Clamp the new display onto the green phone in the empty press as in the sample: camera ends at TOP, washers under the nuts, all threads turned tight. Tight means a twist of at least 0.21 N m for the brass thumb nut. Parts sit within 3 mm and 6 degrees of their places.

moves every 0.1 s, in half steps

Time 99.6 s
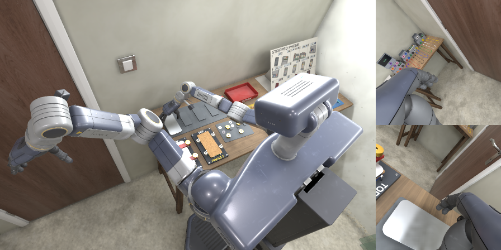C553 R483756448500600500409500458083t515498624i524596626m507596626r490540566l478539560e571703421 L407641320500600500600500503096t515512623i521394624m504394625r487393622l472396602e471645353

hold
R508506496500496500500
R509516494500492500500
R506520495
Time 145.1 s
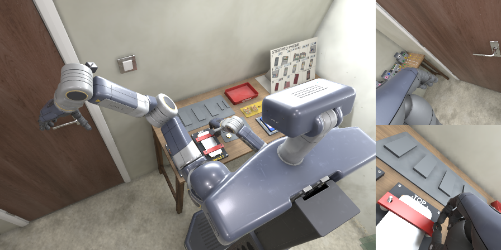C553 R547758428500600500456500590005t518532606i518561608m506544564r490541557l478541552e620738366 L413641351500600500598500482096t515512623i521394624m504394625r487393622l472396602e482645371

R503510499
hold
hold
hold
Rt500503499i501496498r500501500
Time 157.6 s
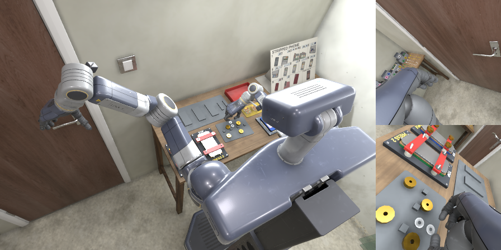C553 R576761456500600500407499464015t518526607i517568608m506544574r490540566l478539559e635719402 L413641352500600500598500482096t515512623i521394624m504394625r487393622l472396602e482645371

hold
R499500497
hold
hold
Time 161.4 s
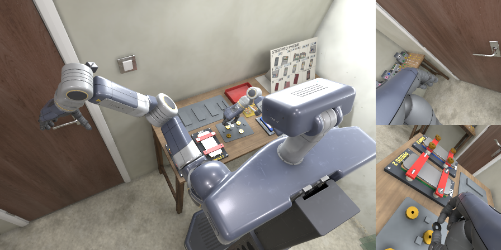C553 R569753438500600501407501464006t518532606i518561608m506544567r490541559l478540554e635725395 L413641352500600500598500482096t515512623i521394624m504394625r487393622l472396602e482645371

R460494402i501496498
R460498402
R460502402m500500499r499500499
R463504408t499501499r499500500
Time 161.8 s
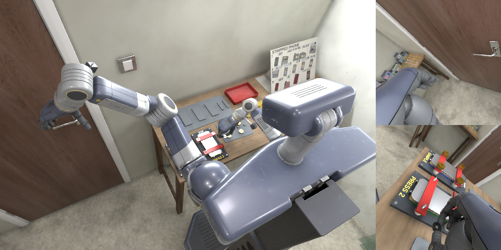C553 R561753419500600500407501464006t518532607i518561608m506544568r490541560l478540554e631732381 L413641352500600500598500482096t515512623i521394624m504394625r487393622l472396602e482645371

R472508427m499500500
R482510450m500500501l501500500e491512467
R491506476
R499502493499500502500
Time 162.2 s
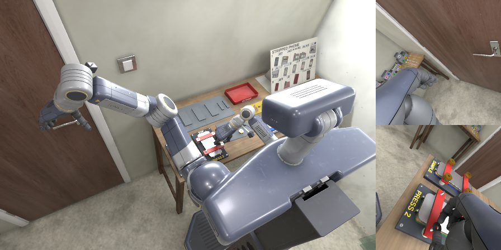C553 R556755408500600500407500464006t517532607i518561608m506544568r490541560l479540554e629735373 L412641352500600500598500482096t515512623i521394624m504394625r487393622l472396602e482645371

hold
hold
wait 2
R504500500
hold
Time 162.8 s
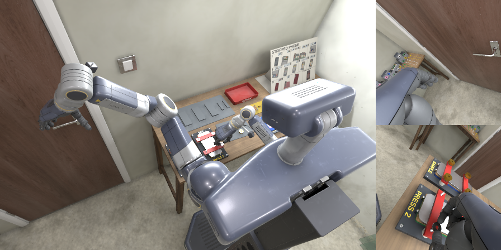C553 R556755408500600500407500464006t517531607i518561608m506544568r490541560l479540554e629736372 L413641352500600500598500482096t515512623i521394624m504394625r487393622l472396602e482645371

hold
hold
R501500498
R501502498
R501506498
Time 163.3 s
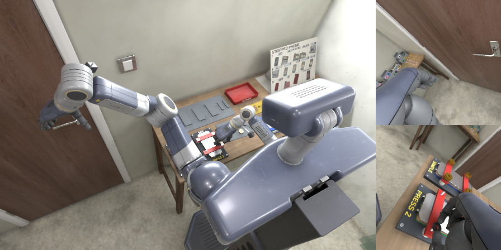C553 R556756408500600500407500464006t517531607i518561608m506544568r490541560l479540554e629736372 L413641352500600500598500482096t515512623i521394624m504394625r487393622l472396602e482645371

R501508498
R501514498
R503518499
R503514499
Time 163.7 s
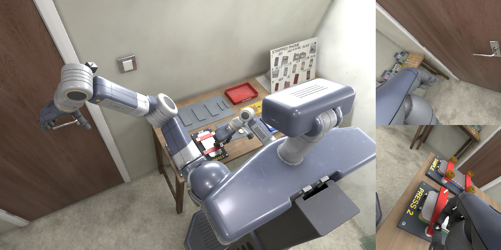C553 R556759408500600500407500464006t517532607i518561608m506544568r490541560l479540554e628736370 L413641352500600500598500482096t515512623i521394624m504394625r487393622l472396602e482645371

R501508498
hold
hold
hold
Ri500498499
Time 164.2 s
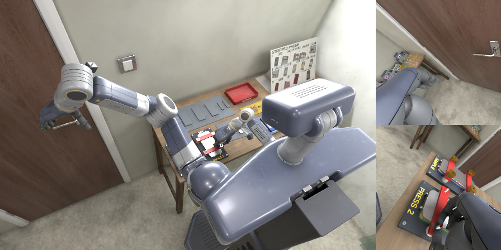C553 R556760408500600500407500464006t517531607i518561608m506544568r490541560l479540554e628736369 L413641352500600500598500482096t515512623i521394624m504394625r487393622l472396602e482645371

Rt500501500i500499500
R503500499t500498500i500502500
Rt500497500i500503500
Rt500495501i500505500
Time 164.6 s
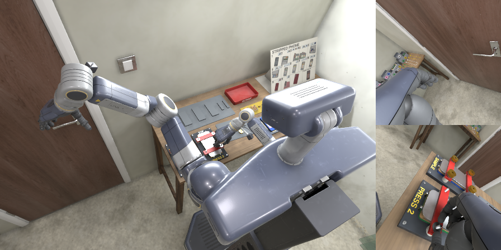C553 R556760408500600500407500464009t517529607i518563608m506544568r490541560l479540554e628736369 L413641352500600500598500482096t515512623i521394624m504394625r487393622l472396602e482645371

Rt500497500
hold
Ri499502500
R501498498t500498500i499505500m500500502r500500502l500500502
R501494498t500498500m500500504l500499503
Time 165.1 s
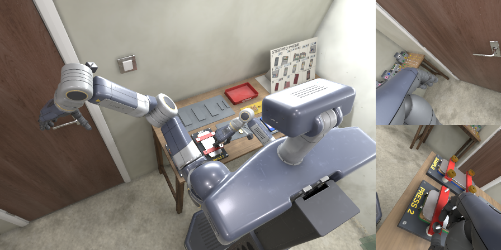C553 R556760408500600500407500464014t517527607i517567608m506544568r490541560l479540555e628736369 L413641352500600500598500482096t515512623i521394624m504394625r487393622l472396602e482645371

R507490508500504500500i499503500m500500505l500499504
R517486521500510500500i500499500r500500502
R523488535500524500500m500500503r500500502
R528492544500544500500l501500501
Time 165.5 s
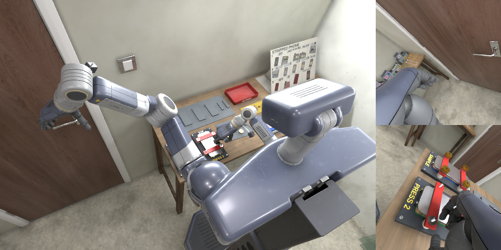C553 R559757413500600500404500473016t517525607i517569608m506544573r490541563l478539559e628736370 L413641352500600500598500482096t515512623i521394624m504394625r487393622l472396602e482645371

R531496547502556501500r500500502l501500501
R531498547500558500500
R530498549500558500500
R532498550500558500500r500499501
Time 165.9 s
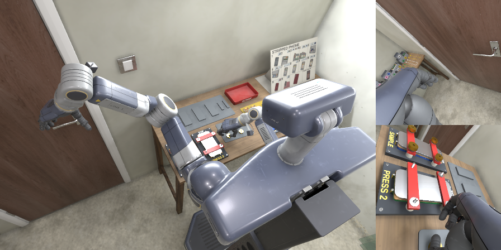C553 R565757424500600500401500517016t517525607i517568608m506544574r490541565l479539559e625738362 L413641351500600500598500482096t515512623i521394624m504394625r487393622l472396602e482645371

R532498550501556498500
R532500550501558498500
R531502547502558501500
R531502547502558501500
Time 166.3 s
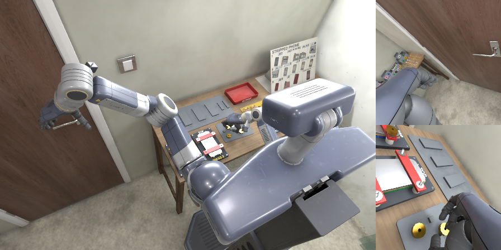C553 R572757435500600500418500558016t517525607i517568608m506544574r490540566l479539560e623738359 L413641352500600500598500482096t515512623i521394624m504394625r487393622l472396602e482645371

R531502547501558498500
R530506549501556498500
R526512543500552500500
R522518532500546500500
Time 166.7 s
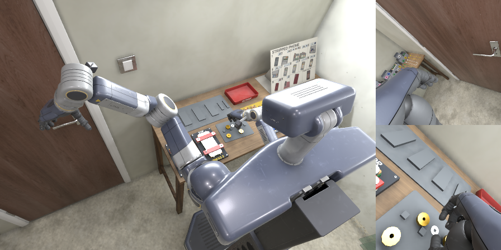C553 R578759446500600499450501587016t517525607i517568608m506544574r490540566l479539560e623738360 L413641352500600500598500482096t515512623i521394624m504394625r487393622l472396602e482645371

R513516519502534501500
R506508507
hold
hold
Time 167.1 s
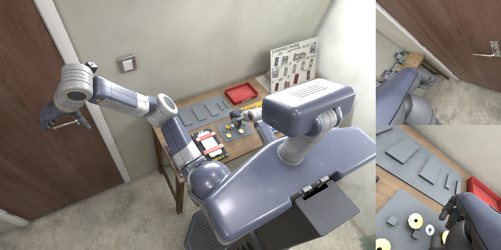C553 R580761449499600500464500593016t517525607i517568608m506544574r490540566l479539560e622738360 L413641352500600500598500482096t515512623i521394624m504394625r487393622l472396602e482645371

hold
R501508498499500497500
R499516497
R499520497
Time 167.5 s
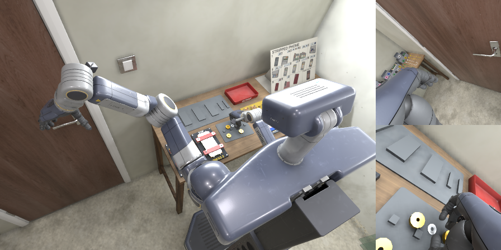C553 R579763449501600500464501593016t517525607i517568608m506544574r490540566l479539560e622738360 L413641352500600500598500482096t515512623i521394624m504394625r487393622l472396602e482645371

R501522498
R503520499
R503516499
R501508498
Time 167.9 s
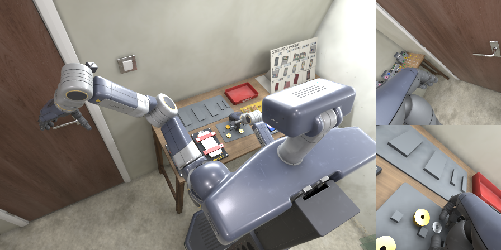C553 R579767449501600500463501593016t517525607i517568608m506544574r490540566l479539560e621738357 L413641352500600500598500482096t515512623i521394624m504394625r487393622l472396602e482645371

R501504498
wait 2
Rt500504500i500496501
Rt501505500
Ri501495501
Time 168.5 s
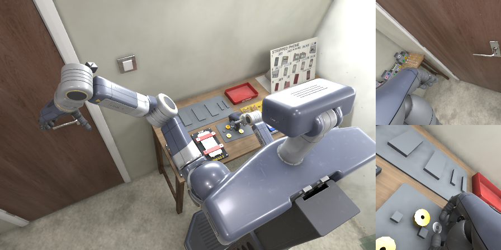C553 R579767449501600500464500593012t517528607i517566608m506544574r490540566l479539560e621738357 L413641352500600500598500482096t515512623i521394624m504394625r487393622l472396602e482645371

Ri501495500
Rt500502500i501495500
Ri500496500
Rt500502500
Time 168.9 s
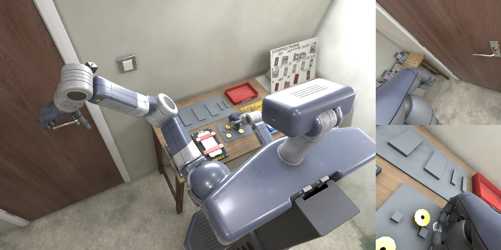C553 R579767449501600500464500593007t518531607i518562608m506544574r490540566l479539560e621738357 L413641352500600500598500482096t515512623i521394624m504394625r487393622l472396602e482645371

Rt500503500
Rt500500499i500498499
Rt500502498i501496498m500500497r500500498l500500498
Rr500500497l501500497
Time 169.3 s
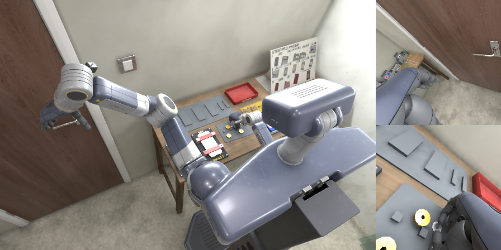C553 R579768449501600500464500593006t517531606i518561607m506544574r490540565l479539559e621738357 L413641352500600500598500482096t515512623i521394624m504394625r487393622l472396602e482645371

Rt501503499i501496499m500500497
Rm500500497r500500497l501501497
Rm500500497r500500497
Ri500495499m500500497l500500498
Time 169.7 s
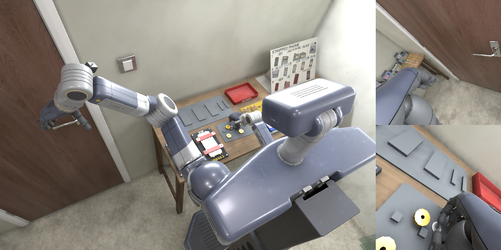C553 R579768449501600500464500593006t518531607i518561608m507544570r490540561l479540556e621738357 L413641352500600500598500482096t515512623i521394624m504394625r487393622l472396602e482645371

Rt500504498m500500497r500501497l500500498
R502494496
R502486496m500500497l500501498
R500472496500498500500
